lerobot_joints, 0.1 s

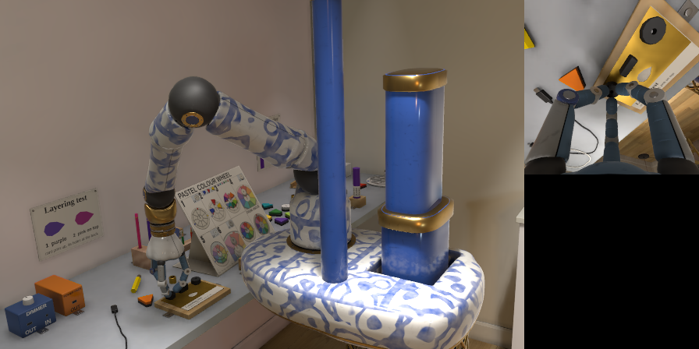R joints -73 53 -53 123 70 43 151, 389 185 43, 0 1 -100, -100 0 0, 13, tips 0 -13 144, 15 7 145, -13 7 145. Torso joints 468. Base. Camera -543 996 644, 59 -77 -26, -80 -59 -6
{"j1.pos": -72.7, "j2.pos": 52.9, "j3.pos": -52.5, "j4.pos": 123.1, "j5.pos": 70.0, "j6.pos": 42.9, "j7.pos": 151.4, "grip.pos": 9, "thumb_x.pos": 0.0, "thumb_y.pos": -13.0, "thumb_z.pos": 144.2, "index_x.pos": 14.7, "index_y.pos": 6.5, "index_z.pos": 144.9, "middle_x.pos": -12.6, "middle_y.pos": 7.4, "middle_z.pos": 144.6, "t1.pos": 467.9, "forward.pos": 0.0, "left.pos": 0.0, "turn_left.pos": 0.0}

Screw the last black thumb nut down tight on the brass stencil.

{"j1.pos": -73.1, "j2.pos": 54.0, "j3.pos": -53.0, "j4.pos": 123.1, "j5.pos": 71.5, "j6.pos": 43.7, "j7.pos": 160.8, "grip.pos": 0, "thumb_x.pos": 0.0, "thumb_y.pos": -9.9, "thumb_z.pos": 143.6, "index_x.pos": 7.3, "index_y.pos": 4.5, "index_z.pos": 142.3, "middle_x.pos": -7.6, "middle_y.pos": 4.2, "middle_z.pos": 142.0, "t1.pos": 467.6, "forward.pos": 0.0, "left.pos": 0.0, "turn_left.pos": 0.0}
